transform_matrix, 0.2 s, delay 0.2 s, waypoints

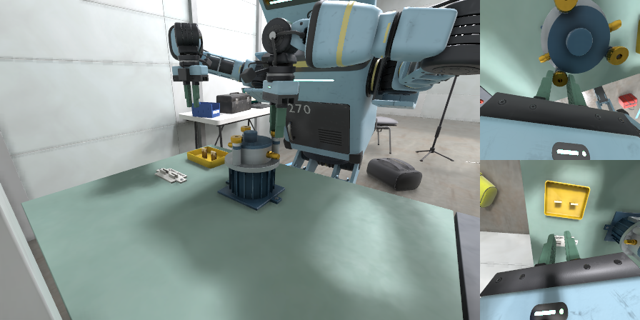R 429 -297 221, -1 0 -100, -30 95 0, 18. L 440 50 178, 0 -1 -100, -60 -80 0, 28. Base. Camera 915 335 311, -71 -61 -36, -65 76 -1
right matrix: -0.954 -0.300 -0.006 0.429 -0.300 0.954 0.000 -0.297 0.006 0.001 -1.000 0.221; gripper: 0.018
left matrix: 0.799 -0.602 0.005 0.440 -0.602 -0.799 -0.008 0.050 0.008 0.003 -1.000 0.178; gripper: 0.028
base: 0.000 0.000 0.000

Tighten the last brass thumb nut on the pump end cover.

right matrix: -0.952 -0.307 -0.007 0.429 -0.307 0.952 -0.007 -0.297 0.009 -0.004 -1.000 0.221
left matrix: 0.028 -1.000 0.004 0.440 -1.000 -0.028 -0.006 0.050 0.006 -0.004 -1.000 0.179; gripper: 0.022
base: 0.000 0.001 0.000
